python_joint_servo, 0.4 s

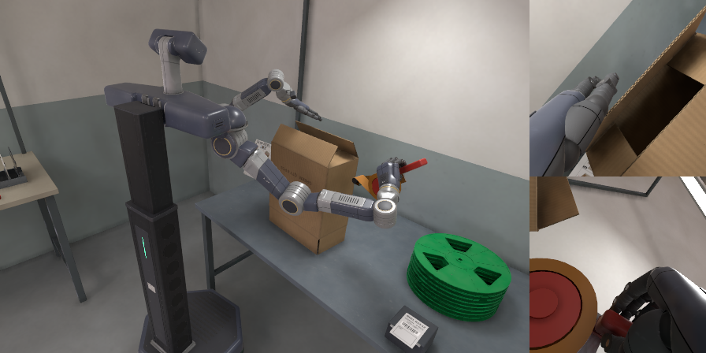R joints 74 58 17 39 93 -97 -129, 406 -700 491, 96 -21 -16, 27 67 69, 16, tips 16 30 124, 21 61 125, 4 61 125, -12 59 121, -27 59 110. L joints -32 87 -40 53 27 -94 32, 506 -243 526, 3 -1 -100, -87 49 -3, 30, tips 55 -104 74, 26 -143 96, 4 -154 102, -18 -145 97, -40 -122 85. Torso joints 660. Base. Camera -691 -934 996, 72 52 -46, 60 -80 2
right.servo_j([1.294, 1.019, 0.298, 0.688, 1.626, -1.692, -2.247])
right.gripper.move(0.016)
right.move_thumb(0.016, 0.030, 0.124)
right.move_index(0.021, 0.061, 0.125)
right.move_middle(0.004, 0.061, 0.125)
right.move_ring(-0.012, 0.059, 0.121)
right.move_little(-0.027, 0.059, 0.110)
left.servo_j([-0.558, 1.513, -0.692, 0.921, 0.468, -1.633, 0.565])
left.gripper.move(0.030)
left.move_thumb(0.055, -0.104, 0.074)
left.move_index(0.026, -0.143, 0.096)
left.move_middle(0.004, -0.154, 0.102)
left.move_ring(-0.018, -0.145, 0.097)
left.move_little(-0.040, -0.122, 0.085)
torso.move(0.660)
base.move(0.000, 0.000, 0.000)

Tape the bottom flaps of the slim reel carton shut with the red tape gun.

right.servo_j([1.294, 1.017, 0.299, 0.693, 1.628, -1.691, -2.241])
right.gripper.move(0.002)
right.move_thumb(0.019, 0.060, 0.112)
right.move_index(0.020, 0.047, 0.119)
right.move_middle(0.005, 0.056, 0.123)
right.move_ring(-0.012, 0.052, 0.118)
right.move_little(-0.027, 0.059, 0.109)
left.servo_j([-0.535, 1.405, -0.708, 1.069, 0.445, -1.665, 0.626])
left.gripper.move(0.029)
left.move_thumb(0.056, -0.104, 0.074)
left.move_index(0.026, -0.143, 0.097)
left.move_ring(-0.017, -0.145, 0.097)
left.move_little(-0.040, -0.122, 0.086)
